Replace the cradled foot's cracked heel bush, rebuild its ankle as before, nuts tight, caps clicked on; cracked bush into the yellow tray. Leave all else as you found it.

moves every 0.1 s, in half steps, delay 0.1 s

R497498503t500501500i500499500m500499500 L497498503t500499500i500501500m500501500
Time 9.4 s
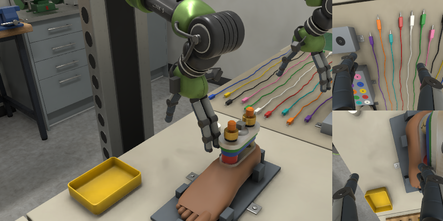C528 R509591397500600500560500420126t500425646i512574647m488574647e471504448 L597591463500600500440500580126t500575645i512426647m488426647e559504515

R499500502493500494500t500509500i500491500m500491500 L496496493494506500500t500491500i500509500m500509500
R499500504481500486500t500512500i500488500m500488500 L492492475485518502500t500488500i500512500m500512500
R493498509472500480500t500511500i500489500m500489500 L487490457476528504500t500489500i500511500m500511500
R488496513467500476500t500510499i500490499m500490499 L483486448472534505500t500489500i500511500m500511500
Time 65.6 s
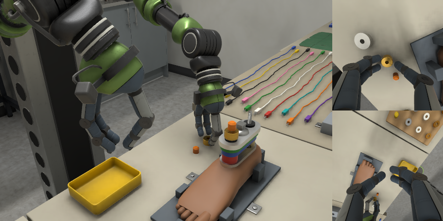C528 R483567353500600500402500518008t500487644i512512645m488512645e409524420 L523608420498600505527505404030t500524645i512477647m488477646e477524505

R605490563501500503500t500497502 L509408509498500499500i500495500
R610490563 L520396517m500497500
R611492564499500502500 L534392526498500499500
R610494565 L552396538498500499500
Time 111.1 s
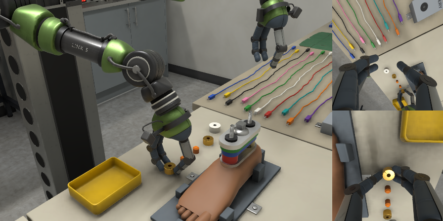C528 R498613392496600503419495558019t500482645i512518647m488518646e410524427 L565569448500600500527500404041t500529645i512472647m488472646e485524507

Rt500499500i500501500m500501500
Rt500498500i500502500m500502500
Rt500497500i500503500m500503500
hold
hold
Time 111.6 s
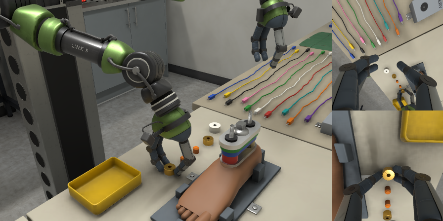C528 R498613392496600503419495558025t500479645i512521647m488521646e410524427 L565569448500600500527500404041t500529645i512472647m488472646e485524507

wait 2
Rt500499500
Rt500499499
hold
Ri500501500
Rt500499501
Ri500501499m500501500
R498494499
R497488501
R497474501
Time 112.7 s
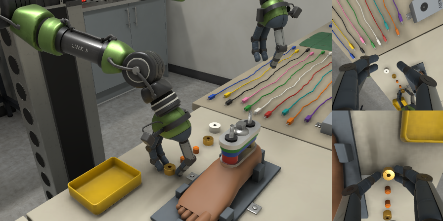C528 R498612392496600503419495558028t500477645i512523646m488522646e410524428 L565569448500600500527500404041t500529645i512472647m488472646e485524507

R497456501
R500434500500502500500t500491500i500508500m500509500
R504414500500504500500t500484500i500516500m500516500
R512398499500506500500
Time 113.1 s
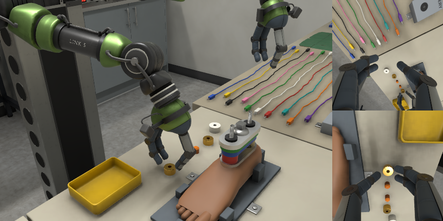C528 R498605392496600503419495559036t500472646i512526646m488526647e407524429 L565569448500600500527500404041t500529645i512472647m488472646e485524507

R524388497500506500500
R539384493500506500500
R557388489500508500500
R574398486500508500500
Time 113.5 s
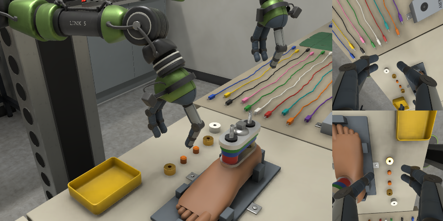C528 R503586391496600503421495561060t500461645i512538646m488538646e411524428 L565569448500600500527500404041t500529645i512472647m488472646e485524507

R591414484500508500500
R601434482500508500500
R605454479500508500500
R597476482500506500500
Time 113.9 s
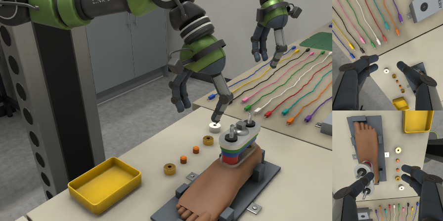C528 R519573388496600503424495565060t500461645i512538646m488538646e427520423 L565569448500600500527500404041t500529645i512472647m488472646e485524507

R584494485500506500500
R564506488
R545512491499504497500
R525510495
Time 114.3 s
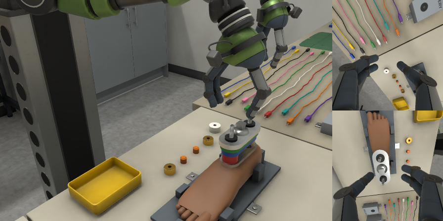C528 R533572386496600503426495568060t500461645i512538646m488538646e439515420 L565570448500600500527500404041t500529645i512472647m488472646e485524507

hold
R503502499
hold
hold
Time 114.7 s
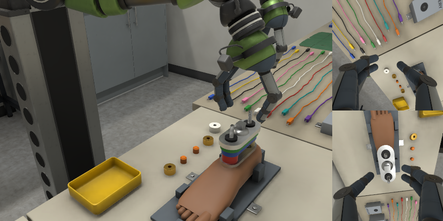C528 R535573385497600503427496568060t500461645i512538646m488538646e441514420 L565569448500600500527500404041t500529645i512472647m488472646e485524507

hold
hold
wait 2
R496522500
R495548502
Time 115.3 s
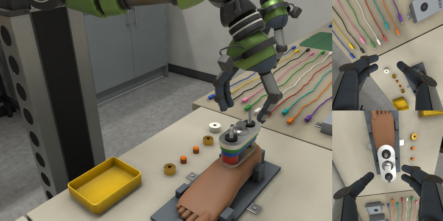C528 R536574385497600503427496568060t500461645i512538646m488538646e441514420 L565569448500600500527500404041t500529645i512472647m488472646e485524507

R493568501500498500500
R495572502
R496564500
R496552500
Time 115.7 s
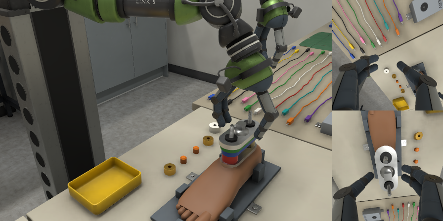C528 R535585385497600503426496567060t500461645i512538646m488538646e442513419 L565569448500600500527500404041t500529645i512472647m488472646e485524507

R497536501
R497526501
R497516501
R497510501
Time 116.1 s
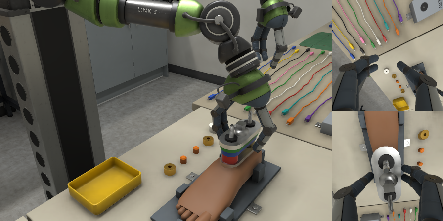C528 R535591385497600503426496567060t500461645i512538646m488538646e443513419 L565569448500600500527500404041t500529645i512472647m488472646e485524507

R497504501
hold
hold
Rt500504500i500496500m500496500
Rt500512500i500488500m500488500
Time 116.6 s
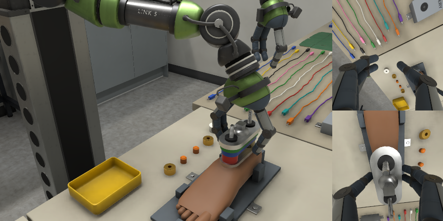C528 R535592385497600503426496567059t500461645i512538646m488537646e443513419 L565569448500600500527500404041t500529645i512472647m488472646e485524507

Rt500512500
Rt500512500i500488500m500488500
Rt500503500i500498500m500498500
Rt500511497i500492498m500492498
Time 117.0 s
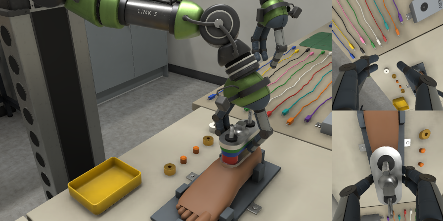C528 R535592385497600503426496567035t500474646i512526646m488525647e443513419 L565569448500600500527500404041t500529645i512472647m488472646e485524507

Rt500519493i500486496m500486496
Rt500526489i500481494m500480493
Rt500524490
Rt500525490i500481494m500480493
Rt500524490
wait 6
R496492500
R496486500
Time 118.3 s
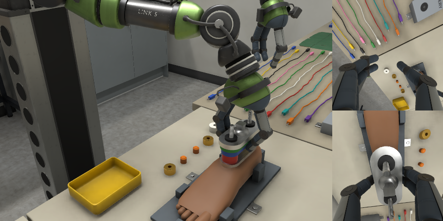C528 R535592385497600503426496567030t500477644i512524646m488524646e443513419 L565569448500600500527500404041t500529645i512472647m488472646e485524507

R496476500
R497466501
R496456503
R497444501 L495498497
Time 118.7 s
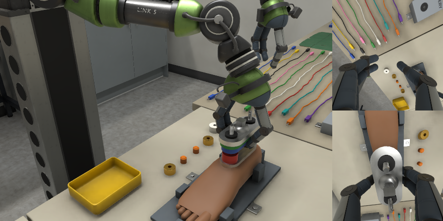C528 R535588385497600503426496568030t500477644i512524646m488524646e442513419 L565570448500600500527500404041t500529645i512472647m488472646e485524507

R497436501 L488496480
R497432501 L477496457502500501500
R496432500 L465494424
R494436499 L455494399502502501500
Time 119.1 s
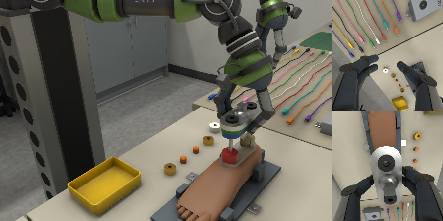C528 R535578385497600503426496567030t500477644i512524646m488524646e440514420 L564569444500600500527500404041t500529645i512472647m488472646e485524505

R480444487500504500500 L446492381
R463454472500510500500 L443494374502502501500
R440464454500514500500 L441494369
R426468442500518500500 L441496369502502501500
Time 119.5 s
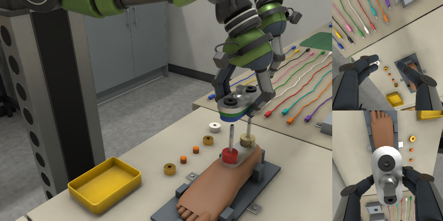C528 R531570383497600503428496570030t500477644i512524646m488524646e437516419 L555569425499600502526502403041t500529645i512472647m488472646e488522498

R416472435500518500500 L442498372
R415472434500520500500 L445500380500502500500
R413474433500520500500 L452504397
R413476433499520502500 L460506415500502500500
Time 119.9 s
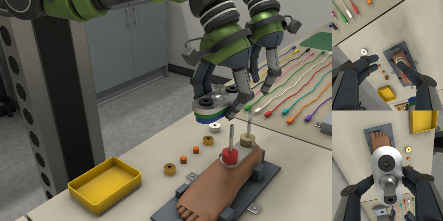C528 R518565372498600503436496577030t500477644i512524646m488524646e428519418 L546569403499600503525503403041t500529645i512472647m488472646e491519487

R413476433499520502500 L471510438
R415476434499520502500 L481512459
R414476436500520500500 L489508478
R414478436500518500500
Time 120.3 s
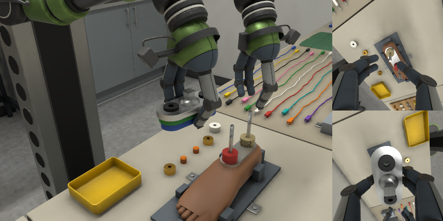C528 R504562360498600503446496584030t500477644i512524646m488524646e421521417 L542571392499600503524504403041t500529645i512472647m488472646e492516481

R414478436500518500500
R413480433499520502500
R415478434499520502500
R416480435499520502500
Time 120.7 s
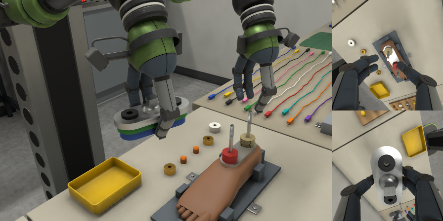C528 R489559348499600504456496590030t500477644i512524646m488524646e417522416 L541571392499600503524503403041t500529645i512472647m488472646e492516481

R423482440500518500500
R431484447500516500500
R440484456500512500500
R451486464499510502500
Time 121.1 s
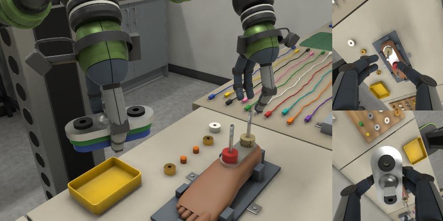C528 R476556338499600505465495594030t500477644i512524646m488524646e414522414 L541571392499600503524503403041t500529645i512472647m488472646e492516481

R462488474499508502500t500523491i500480493
R473492482499506502500
hold
hold
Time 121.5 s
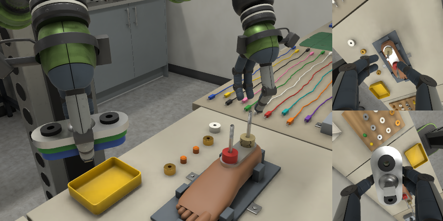C528 R470555333498600504470495595030t500477644i512524646m488524646e413522413 L541571392499600503524503403041t500529645i512472647m488472646e492516481

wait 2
R498494504
hold
L500498504
R499496502 L502498505
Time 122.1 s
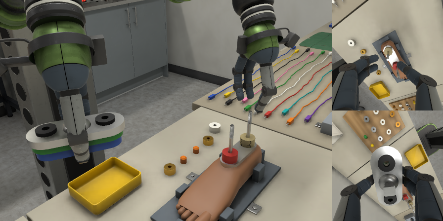C528 R470555333498600504470495595030t500477644i512524646m488524646e413522413 L541571392499600503524503403041t500529645i512472647m488472646e492516481

hold
hold
hold
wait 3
L496526503
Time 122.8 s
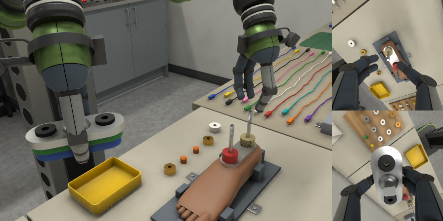C528 R470555333498600504470495595030t500477644i512524646m488524646e413522413 L541571392499600503524503403041t500529645i512472647m488472646e492516481

L496556503
L495578502
L496582500
L496574500
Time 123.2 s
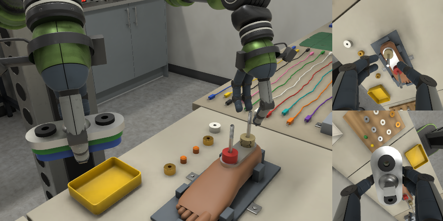C528 R470555333498600504470495595030t500477644i512524646m488524646e413522413 L541582392498600503524504403041t500529645i512472647m488472646e492516481

L497564501
L498550504
L498536504
L498524504
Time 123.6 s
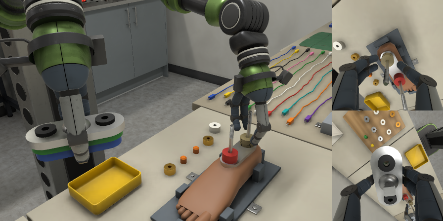C528 R470555333498600504470495595030t500477644i512524646m488524646e413522413 L541592392499600503524503403041t500529645i512472647m488472646e493515479

L499514502
L499508502
hold
hold
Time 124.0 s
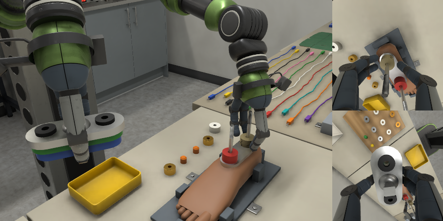C528 R470555333498600504470495595030t500477644i512524646m488524646e413522413 L541594391499600503525503403041t500529645i512472647m488472646e493515479

Lt500496500i500504500m500504500
Lt500489500i500511500m500511500
Lt500496499i500503499m500502499
Lt500498500i500502500m500502500
Lt500500501i500505500m500504500
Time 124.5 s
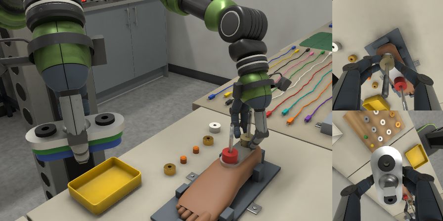C528 R470555333498600504470495595030t500477644i512524646m488524646e413522413 L541594391499600503525503403028t500523645i512478646m488477646e493515479

Lt500501500i500504500m500504500
Lt500501500i500505500m500504500
Lt500497499i500501499m500501500
Lt500493498i500504498m500502499
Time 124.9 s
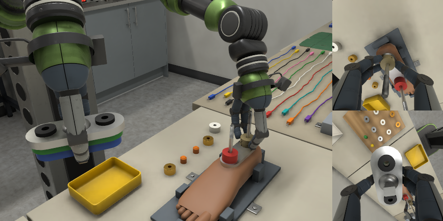C528 R470555333498600504470495595030t500477644i512524646m488524646e413522413 L541594391499600503525503403027t500524645i512481647m488480646e493515479

Lt500492498m500502499
Lm500503499
Li500506499m500504499
Lt500493498i500507498m500505498
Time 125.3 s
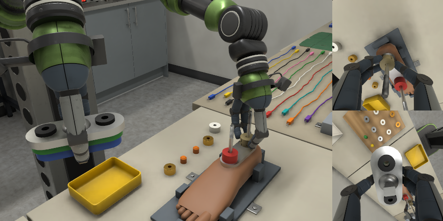C528 R470555333498600504470495595030t500477644i512524646m488524646e413522413 L541594391499600503525503403024t500521645i512480646m488480646e493515479

Lt500492498i500508498m500506498
hold
hold
L498492504
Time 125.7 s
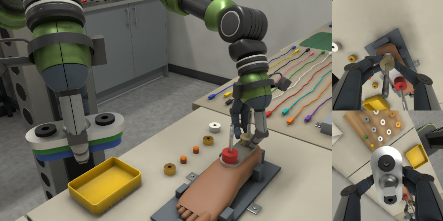C528 R470555333498600504470495595030t500477644i512524646m488524646e413522413 L541594391499600503524503403023t500521645i512481646m488481646e493515479

L500482504
L500460504
L499438502
L499424502
